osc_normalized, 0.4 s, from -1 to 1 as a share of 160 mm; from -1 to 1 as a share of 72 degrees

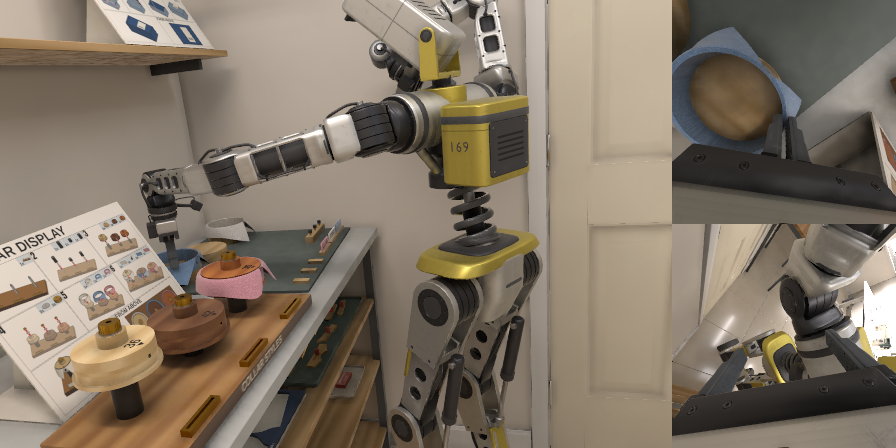R 176 -161 393, -72 -24 -64, -69 19 70, 110. L 534 480 74, 0 0 -100, -95 32 0, 7. Base. Camera -725 938 467, 76 -60 -26, -64 -76 -11

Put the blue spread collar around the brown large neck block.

[0.000, 0.000, 0.000, 0.000, 0.000, 0.000, -1.00, -0.009, 0.001, 0.069, 0.000, 0.000, 0.000, 0.99, 0.000, 0.000, 0.000]
